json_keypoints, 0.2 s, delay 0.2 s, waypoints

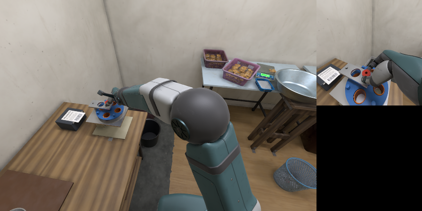R 482 539 218, -9 65 -76, 99 14 -1, 11, tips 15 28 125, 15 64 125, 6 45 63. Base. Camera 19 187 729, 68 12 -72, 18 -98 0
{"arm": {"points": [493.4, 461.9, 308.7, 466.9, 537.2, 217.8, 497.5, 541.4, 217.6], "thumb": [15.1, 28.4, 124.6], "index": [15.3, 63.7, 125.2], "middle": [6.2, 44.7, 62.8]}, "base": [0.0, 0.0, 0.000]}

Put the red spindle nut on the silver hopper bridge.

{"arm": {"points": [493.4, 462.5, 306.1, 465.0, 537.0, 214.8, 499.5, 541.8, 214.6], "thumb": [14.4, 24.8, 124.6], "index": [15.1, 67.0, 125.1], "middle": [6.1, 44.5, 63.0]}, "base": [-0.7, 0.0, 0.000]}
